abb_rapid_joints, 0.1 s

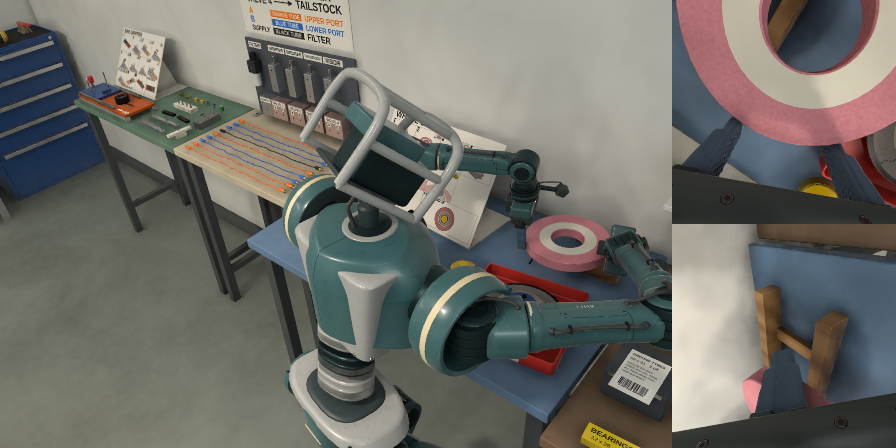R joints 89 39 -106 87 66 -27 -56, 642 -123 89, 63 42 -66, -58 -31 -75, 0. L joints 87 19 -88 80 82 -87 0, 539 61 104, 11 0 -99, -86 -50 -9, 80. Torso joints 368. Base. Camera -419 -687 1007, 40 72 -57, 82 -56 -13
T_ROB_R: MoveAbsJ [88.8,39.0,-105.9,86.7,66.2,-27.4,-55.5], vmax, fine, tool0;
T_ROB_R: g_MoveTo 0.0;
T_ROB_L: MoveAbsJ [87.3,19.1,-88.1,79.5,81.9,-87.3,0.1], vmax, fine, tool0;
T_ROB_L: g_MoveTo 80.4;
Set_torso [368.4];
Set_base [0.0,0.0,0.0];

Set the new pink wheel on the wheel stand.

T_ROB_R: MoveAbsJ [88.8,40.8,-102.9,96.4,58.0,-31.1,-45.5], vmax, fine, tool0;
T_ROB_L: MoveAbsJ [88.0,23.0,-86.0,88.0,82.6,-86.9,2.7], vmax, fine, tool0;
T_ROB_L: g_MoveTo 79.5;
Set_base [-0.1,0.2,0.0];
